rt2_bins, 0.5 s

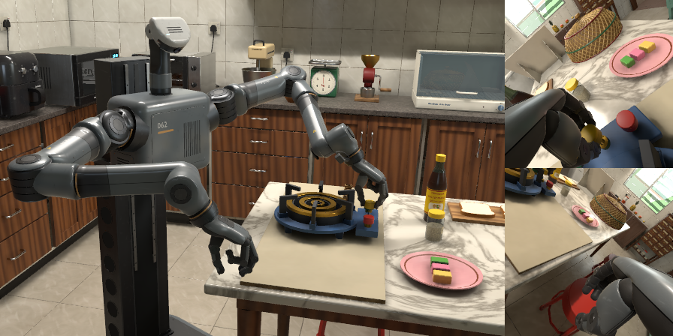R 564 -251 123, 0 0 -100, 71 70 0, 30, tips 17 23 123, 26 70 125, 6 70 124, -13 40 66. L 574 373 105, -1 -1 -100, -89 -46 1, 21, tips 16 -28 123, 25 -66 125, 6 -65 124, -14 -43 56. Base. Camera 1270 -1042 681, -61 74 -29, 77 64 2

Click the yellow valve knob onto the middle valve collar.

0 128 128 128 128 128 128 173 128 128 128 128 128 128 128 128 128 128 128 128 128 127 123 128 128 128 237 128 128 128 128 128 128 128 128 128 128 128 128 128 128 128
